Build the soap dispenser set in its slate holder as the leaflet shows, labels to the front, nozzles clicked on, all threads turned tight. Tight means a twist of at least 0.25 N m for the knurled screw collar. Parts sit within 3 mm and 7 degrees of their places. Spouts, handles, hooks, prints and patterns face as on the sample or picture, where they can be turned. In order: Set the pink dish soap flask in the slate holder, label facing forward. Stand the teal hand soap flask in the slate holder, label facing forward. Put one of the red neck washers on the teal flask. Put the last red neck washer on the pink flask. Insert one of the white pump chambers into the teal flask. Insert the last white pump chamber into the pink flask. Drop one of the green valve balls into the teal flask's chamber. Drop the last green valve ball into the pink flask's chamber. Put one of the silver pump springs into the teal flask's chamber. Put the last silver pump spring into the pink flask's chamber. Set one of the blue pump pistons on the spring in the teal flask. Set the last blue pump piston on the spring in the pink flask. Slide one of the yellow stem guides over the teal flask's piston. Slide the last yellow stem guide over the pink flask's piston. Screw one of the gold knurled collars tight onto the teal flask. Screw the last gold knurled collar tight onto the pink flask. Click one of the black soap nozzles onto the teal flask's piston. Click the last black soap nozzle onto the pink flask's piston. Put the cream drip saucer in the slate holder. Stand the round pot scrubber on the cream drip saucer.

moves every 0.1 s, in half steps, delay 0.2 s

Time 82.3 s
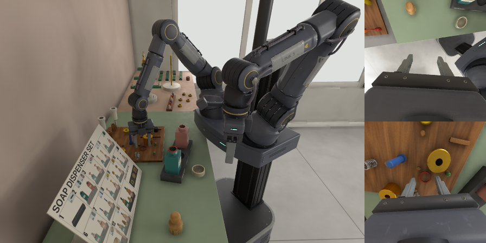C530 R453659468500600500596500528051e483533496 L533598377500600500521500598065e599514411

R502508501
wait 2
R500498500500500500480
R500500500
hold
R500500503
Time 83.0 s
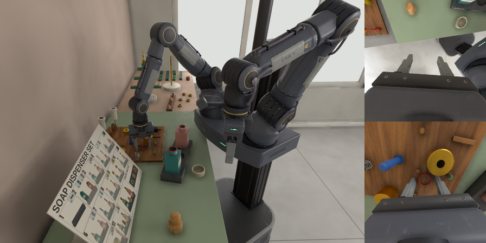C530 R453662468500600500596500528051e482536494 L533598377500600500521500598065e599514411

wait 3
R502498501500500500494
hold
hold
R502482501
R506464502500496500500
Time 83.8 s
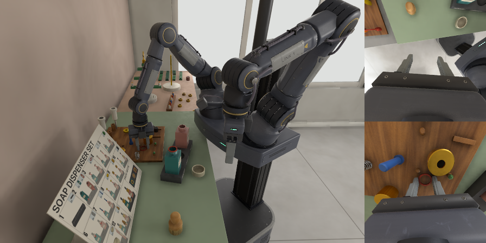C530 R452663468500600500596500528036e481536494 L533598377500600500521500598065e599514411

R520442502500488500500
R537428504500478500500e540450540
R553420505502470501500e549446549
R565420505500466500500
R577426505500466500500
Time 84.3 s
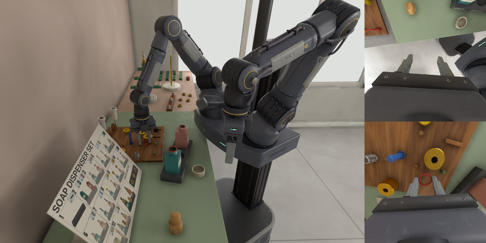C530 R456652468500600499593500536036e487528500 L533598377500600500521500598065e599514411

R579434507501468498500
R586438507501466498500
R589442506501466498500
R593448507500466500500
R592458509500466500500
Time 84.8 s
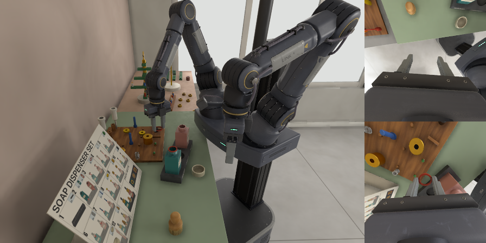C530 R473635469500600500581500559036e502516514 L533598377500600500521500598065e599514411

R586480507501470498500
R574500506501474498500
R547518503500484500500
R525526503
R509520501
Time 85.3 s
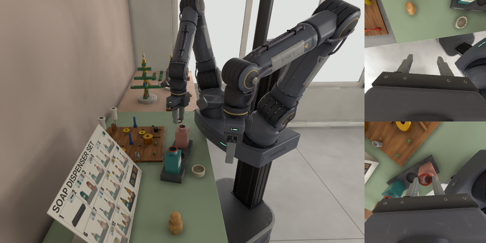C530 R497626471500600500558500581035e512512524 L533598377500600500521500598065e599514411

hold
hold
hold
R502504501
R502510501
R502512501
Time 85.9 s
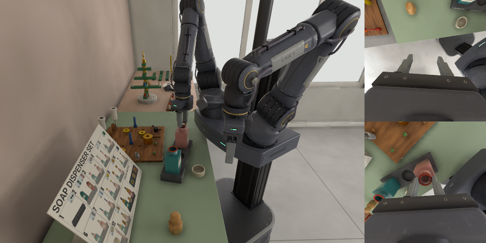C530 R500629470500600500556500583035e512512521 L533598377500600500521500598065e599514411

R502510501500500500511
R502506501
hold
R502500501
hold
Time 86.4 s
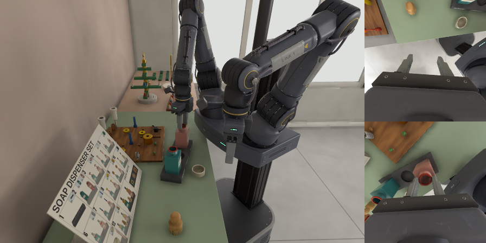C530 R500632470500600500556500583035e511513519 L533598377500600500521500598065e599514411

hold
hold
hold
R497482505
R487462508
R463450521498496499500
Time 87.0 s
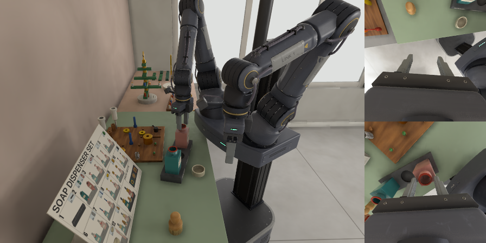C530 R500632470500600500556500583046e511513518 L533598377500600500521500598065e599514411

R435450533500494500506
R414458545500492500500
R406468546500490500500
R401476550500490500500
R401482550502490501500
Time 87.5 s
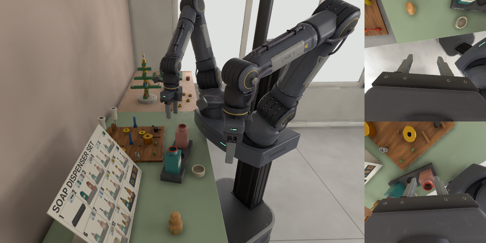C530 R488621476500600500553500585046e512512531 L533598377500600500521500598065e599514411

R401488550502490501500
R401490550502490501500
R401492550500490500500
R400494552499490502500
R398498551499490502500
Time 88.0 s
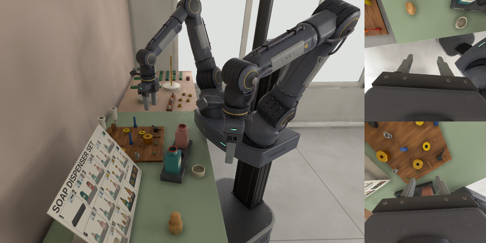C530 R462617489500600500545500589052e509514534 L533598377500600500521500598065e599514411

R398502551502490501500
R401504550502490501500
R399508549500490503500
R401512550499490502500
R402518548500490500500
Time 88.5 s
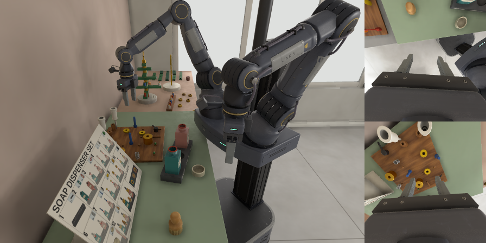C530 R433617503501600500536500593052e497518529 L533598377500600500521500598065e599514411

R413528544500492500500
R422538538500494503500
R450540526500496503500
R476534513
R492520504
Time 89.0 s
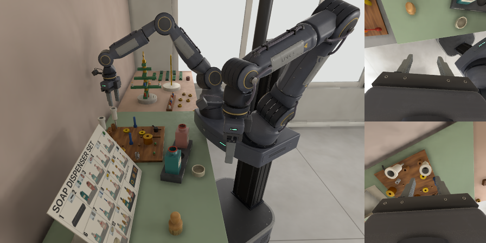C530 R412623514501600500529500596052e480529526 L533598377500600500521500598065e599514411

hold
hold
hold
hold
R503510500
R503522500
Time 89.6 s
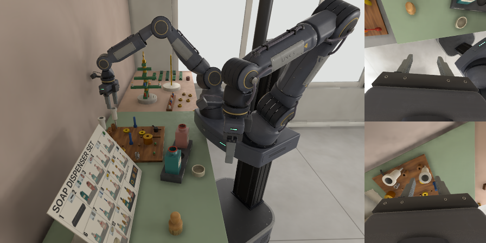C530 R408628516500600500529500596052e477533526 L533598377500600500521500598065e599514411

R503526500
R502522501
R502512501
hold
hold
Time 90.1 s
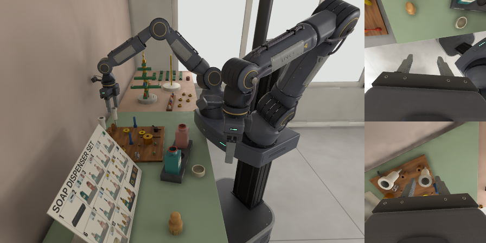C530 R408634516500600500529500596052e475534525 L533598377500600500521500598065e599514411

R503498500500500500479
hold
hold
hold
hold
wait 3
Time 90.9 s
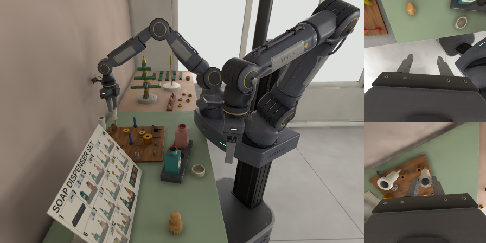C530 R408634516500600500529500596035e475534525 L533598377500600500521500598065e599514411

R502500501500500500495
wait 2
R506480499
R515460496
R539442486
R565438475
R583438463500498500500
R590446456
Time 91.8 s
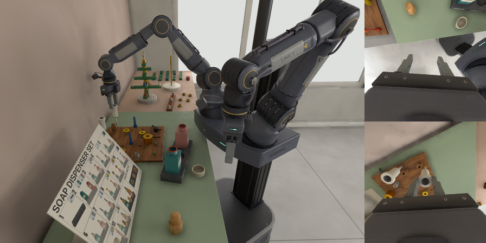C530 R410629515500600500529500596035e479530526 L533598377500600500521500598065e599514411

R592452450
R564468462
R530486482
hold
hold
